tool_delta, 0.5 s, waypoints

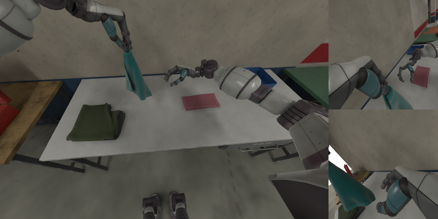R 36 471 565, -77 44 -46, -51 0 86, 45, tips 21 25 153, 30 90 155, 6 90 154. L -163 226 501, 25 97 6, -49 18 -86, 0, tips 22 -44 154, 30 -64 155, 5 -57 152. Base. Head -6 54. Camera 1484, 0 81 58, 100 0 0

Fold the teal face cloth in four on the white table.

R500500500500500500501t500500500i500500500m500499500 L501499498504503469500t504458481i499527487m501507496 B500500500 E501500
